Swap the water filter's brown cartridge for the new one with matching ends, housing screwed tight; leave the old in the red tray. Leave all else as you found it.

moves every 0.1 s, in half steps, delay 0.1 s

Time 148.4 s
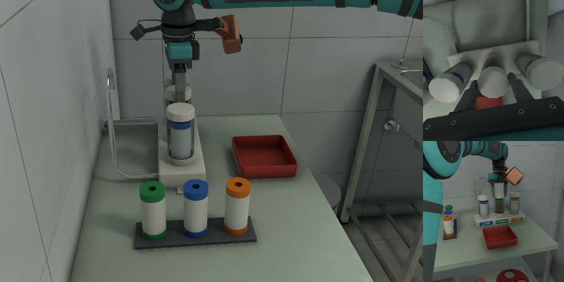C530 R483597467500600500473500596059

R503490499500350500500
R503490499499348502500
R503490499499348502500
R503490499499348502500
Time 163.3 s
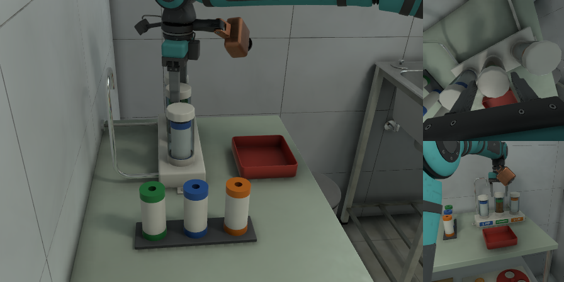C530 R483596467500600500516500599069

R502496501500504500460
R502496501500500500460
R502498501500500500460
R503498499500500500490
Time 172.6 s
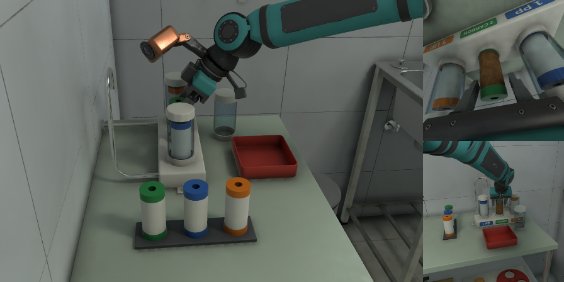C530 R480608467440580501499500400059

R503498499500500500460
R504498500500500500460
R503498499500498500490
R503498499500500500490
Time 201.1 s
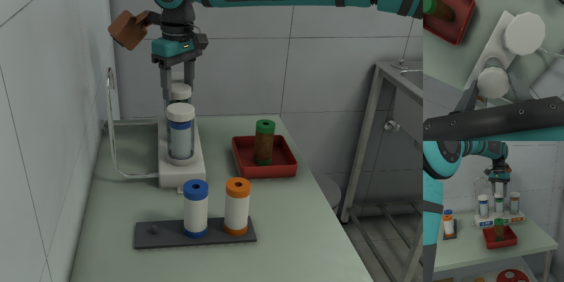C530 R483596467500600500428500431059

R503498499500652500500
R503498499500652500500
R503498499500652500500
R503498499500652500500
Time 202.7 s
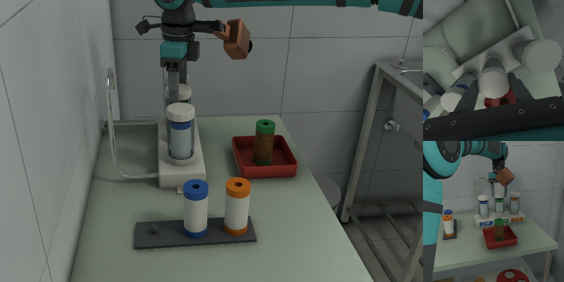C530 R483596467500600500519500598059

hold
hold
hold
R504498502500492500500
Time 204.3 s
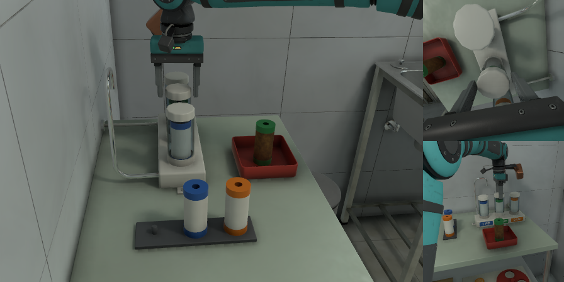C530 R483596467501600500401501486069

R504496500499350502500
R504496502499352502500
R504496502499372502500
R502496501500394500500
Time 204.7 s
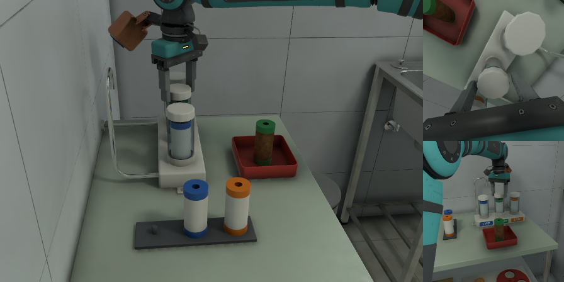C530 R483596467500600500442500418069

R503498499500412500500
R503498499500424500500
R503498499499446502500
hold
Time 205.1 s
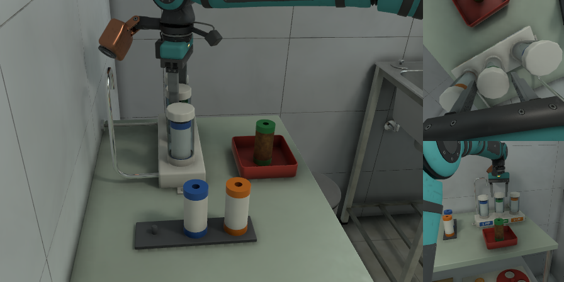C530 R483596467500600500483500401069

hold
R502496501500496500460
R502496501500500500460
R502496501500500500460
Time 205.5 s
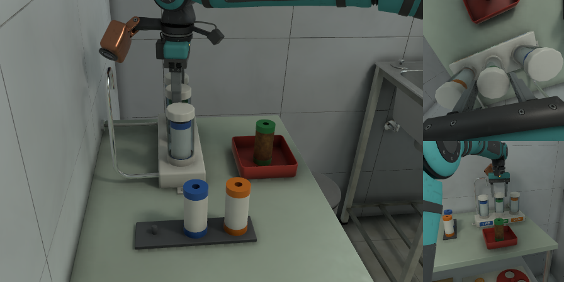C530 R483596467500600500497500400058

R503496499500500500490
R503496499500508500490
R503496499500546500490
R503496499500590500500
R503498499500626500500
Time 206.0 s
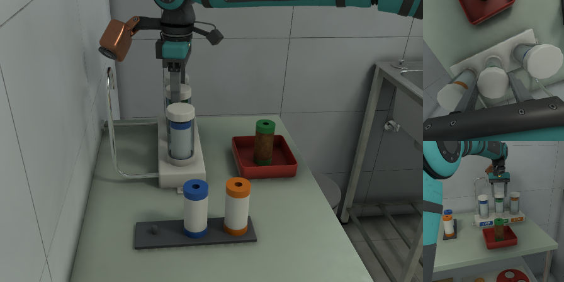C530 R483596467500600500485500401058

R503498499500642500500
R503498499500648500500
R503498499500650500500
R503498499500650500500
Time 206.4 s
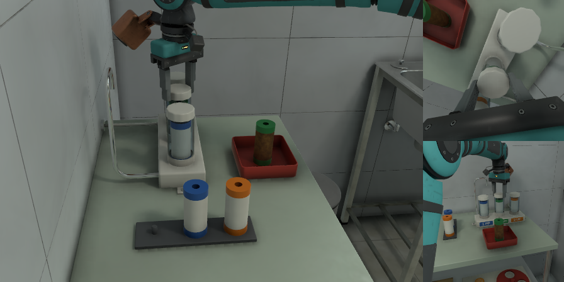C530 R483596467500600500421500438058

R503498499500652500500
R503498499500652500500
R503498499500652500500
R503498499500650500500
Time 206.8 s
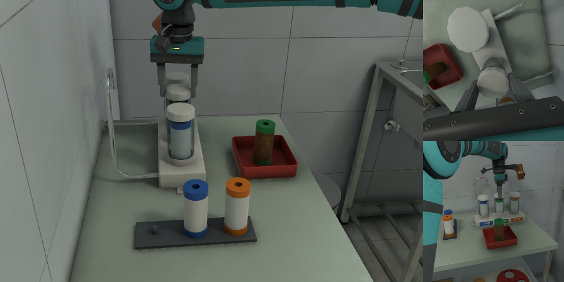C530 R483597467500600500401500516058

R503498499500650500500
R503498499500650500500
R503498499500652500500
R503498499500652500500
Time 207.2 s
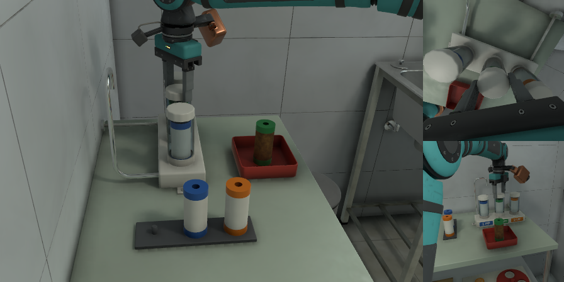C530 R483597467500600500445500583058

R503498499500644500500
R503496499500606500500
hold
hold
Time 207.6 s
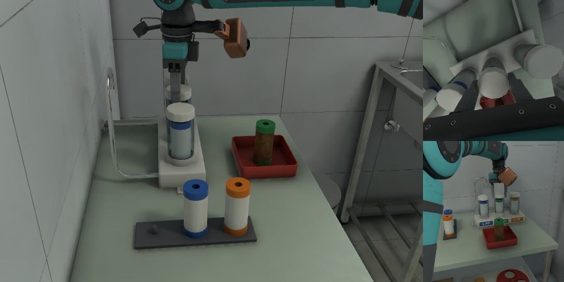C530 R483597467500600500513500599058

hold
hold
hold
R503496499500500500510
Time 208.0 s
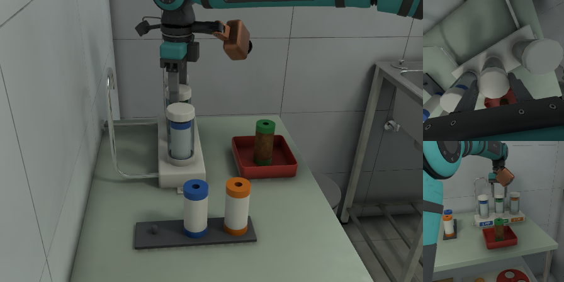C530 R483597467500600500519500598058

hold
hold
hold
R504498502500492500500
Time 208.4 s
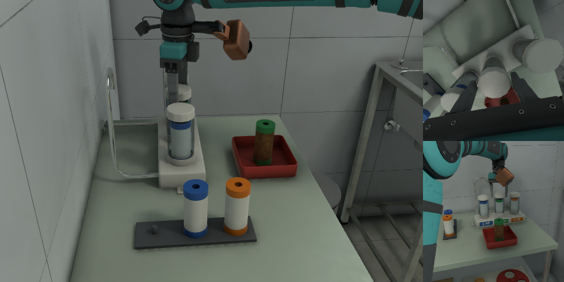C530 R483597467500600500519500598068

R504498502500454500500
R502498501500410500500
R502496501500374500500
R502496501500358500500
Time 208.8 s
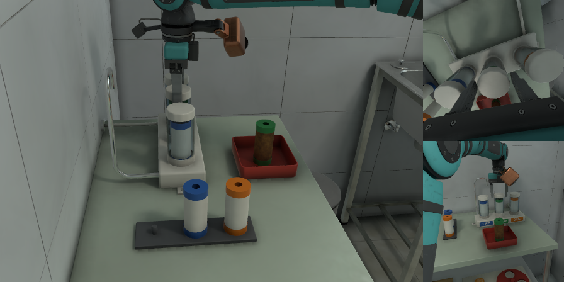C530 R483597467500600500492500600068

R503496499500352500500
R503496499499350502500
R503498499499348502500
R502498501501348503500
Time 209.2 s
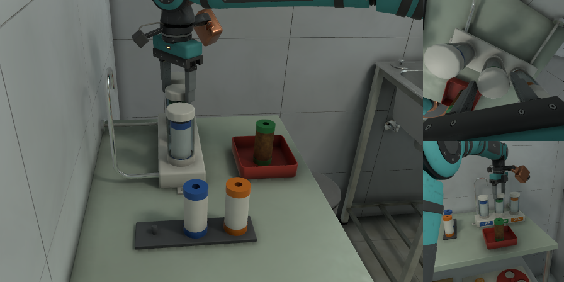C530 R483597467501600500429501571068

R504498502501348503500
R503496499501350503500
R504496500500350500500
R503496499500350500500
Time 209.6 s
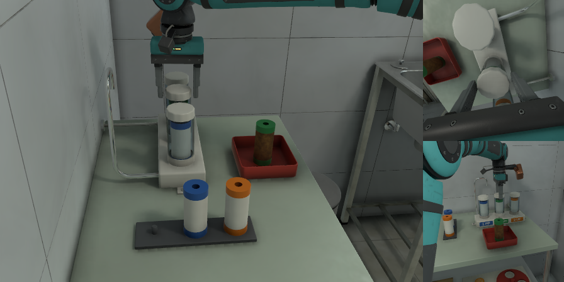C530 R483597467500600500400500496068

R503496499500348500500
R502496501499352502500
R502496501499372502500
R504496502499394502500
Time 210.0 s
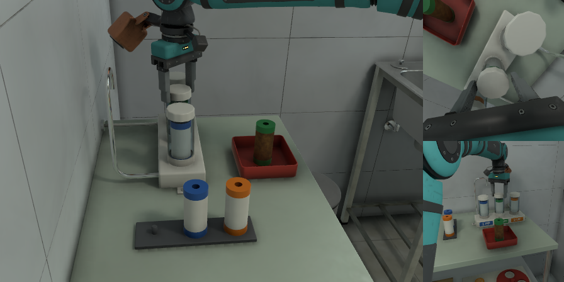C530 R483597467500600500443500418068

R504498500500412500500
R504498500500424500500
R503496499500446500500
hold
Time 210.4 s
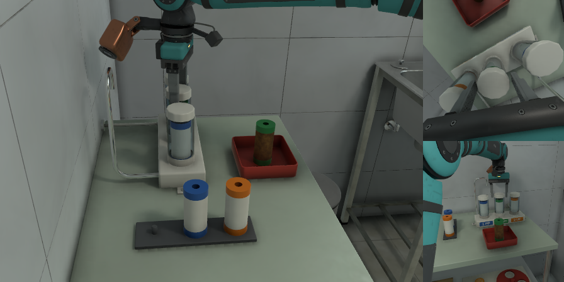C530 R483597467500600500488500401068

hold
R502498501498498499460
R502498501498500499460
R502498501500500500460
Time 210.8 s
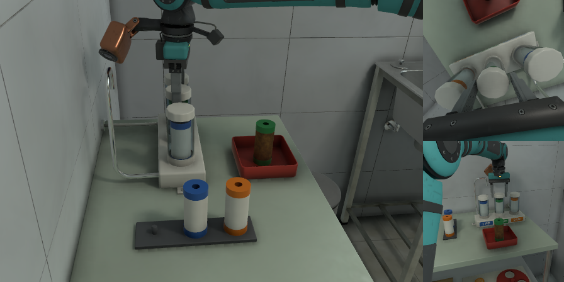C530 R483597467500600500497500400065

R503498499500500500490
R503498499500508500490
R503498499500546500490
R503498499499590502500
R503498499500626500500
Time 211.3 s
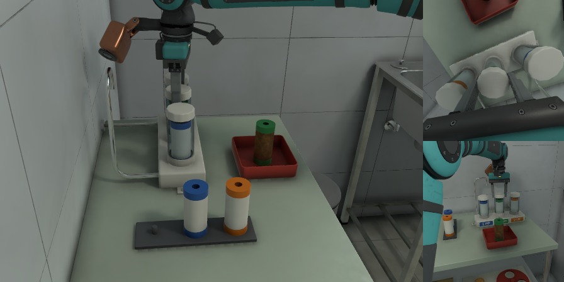C530 R483597467500600500491500400059

R503498499500642500500
R503498499500648500500
R503498499500650500500
R503498499502650501500
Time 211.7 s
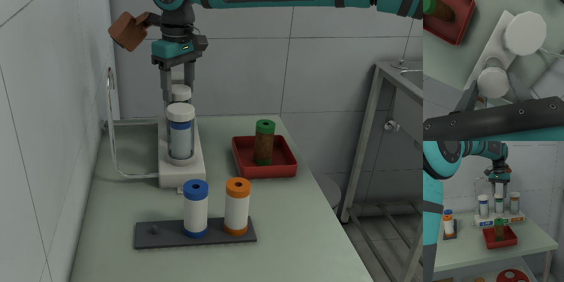C530 R483597467500600500428500431059

R503498499502650501500
R503498499502652501500
R503498499500652500500
R503498499500652500500
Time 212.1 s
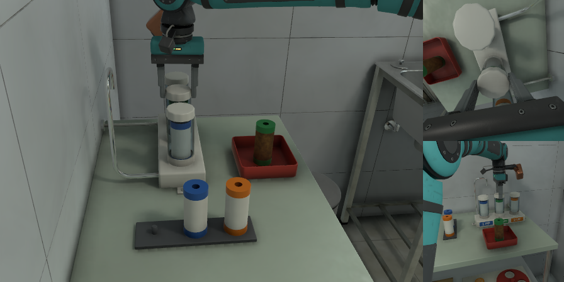C530 R483597467500600500400500506059

R503498499500650500500
R503498499500650500500
R503498499500650500500
R503498499500652500500
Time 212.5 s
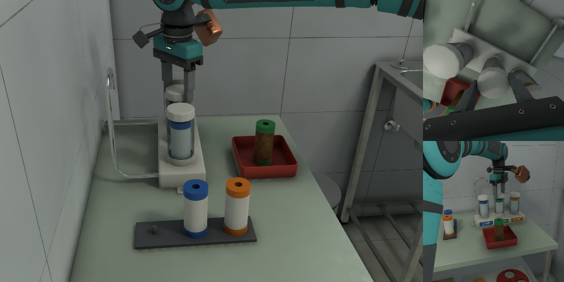C530 R483597467500600500436500577059

R503498499500644500500
R503498499500606500500
hold
R503498499500526500500
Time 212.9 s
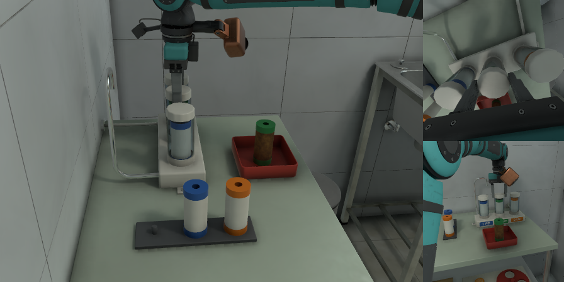C530 R483597467500600500508500600059

hold
hold
hold
R503498499500500500510
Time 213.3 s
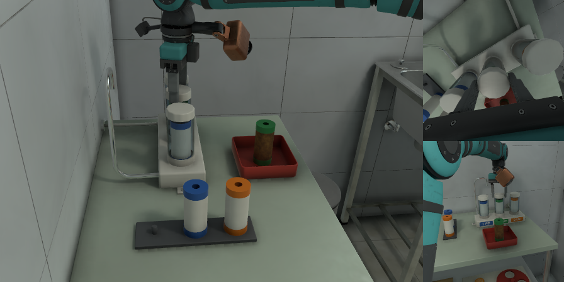C530 R483597467500600500519500598059

hold
hold
R504496502
R504496502500492500500
R504496502500454500500
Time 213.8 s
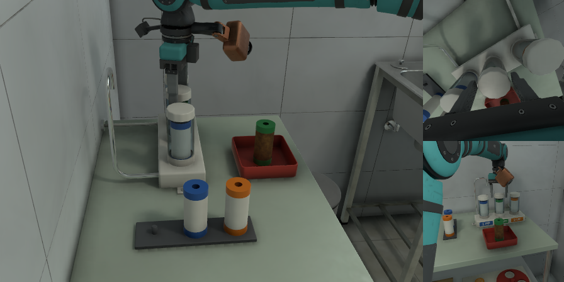C530 R483597467500600500520500598069

R502496501500408500500
R502496501500374500500
R503498499499358502500
R503498499499352502500
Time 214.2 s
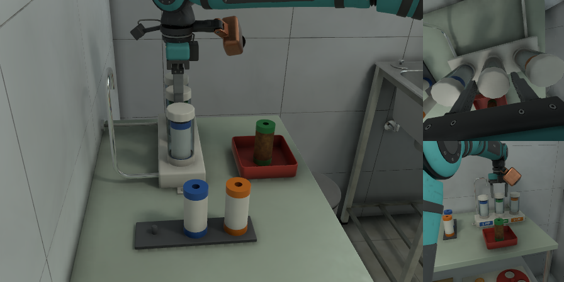C530 R483597467501600500482500598069

R503496499499350502500
R503496499502348501500
R502496501502348501500
R502496501502348501500
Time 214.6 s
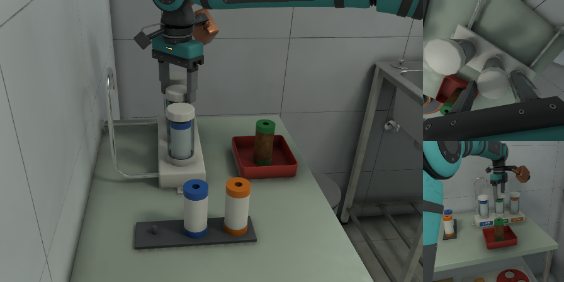C530 R483597467500600499416501555069

R504496502499350502500
R504498500499350502500
R504498500499350502500
R503496499499348502500
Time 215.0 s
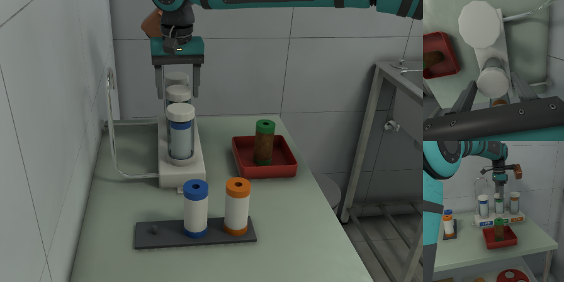C530 R483597467500600500403500476069

R503496499500352500500
R502496501500372500500
R502498501500394500500
R502498501499412502500
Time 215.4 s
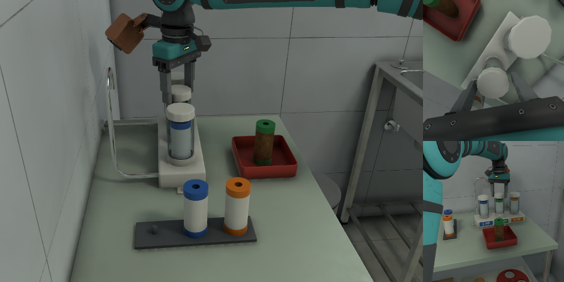C530 R483597467500600500450500414069

R503496499499424502500
R504496500500446500500
hold
hold
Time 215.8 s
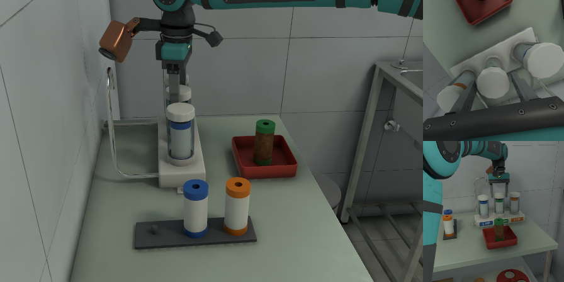C530 R483597467500600500491500400069

R502498501500496500460
R502496501500500500460
R503496499499500502460
R503496499499500502490
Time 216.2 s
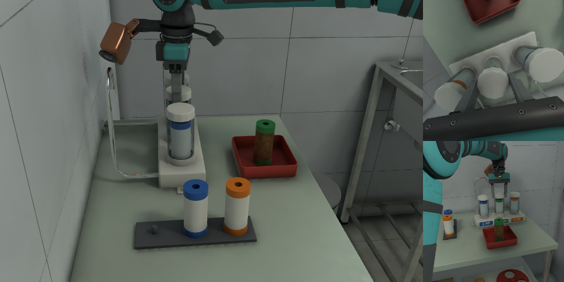C530 R483597467500600500497500400058

R503496499499508502490
R503496499498546499490
R503496499498590499500
R503498499500626500500
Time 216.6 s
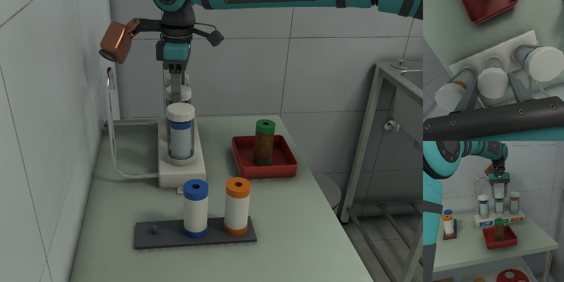C530 R483597467500600501491501400058

R503498499499642502500
R503498499499648502500
R502498501499650502500
R502498501500652500500
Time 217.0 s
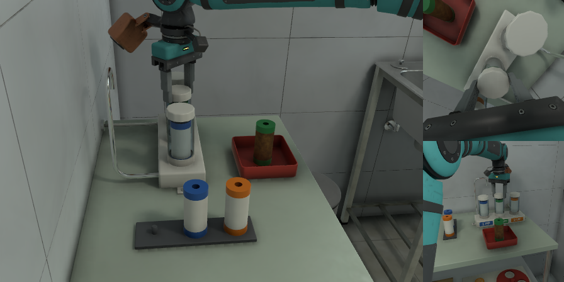C530 R483597467500600500428500431058

R502498501500652500500
R503498499502652501500
R503498499502650501500
R503498499502650501500
